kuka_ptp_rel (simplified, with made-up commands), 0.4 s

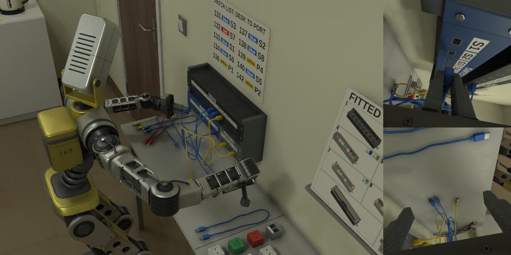R joints 102 80 -105 87 124 -83 -85, 413 -389 185, 2 53 -85, -100 3 0, 100. L joints 12 42 -19 101 -58 31 14, 518 164 171, 63 -78 -1, 1 -1 100, 12. Torso joints 376. Base. Camera -209 -1341 1245, 37 73 -57, 89 -45 0

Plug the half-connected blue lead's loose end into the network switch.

L: PTP_REL {A1 2.82, A2 -1.90, A3 -0.61, A4 -3.67, A5 0.20, A6 1.61, A7 -1.20}
L: GRIP(0.0)
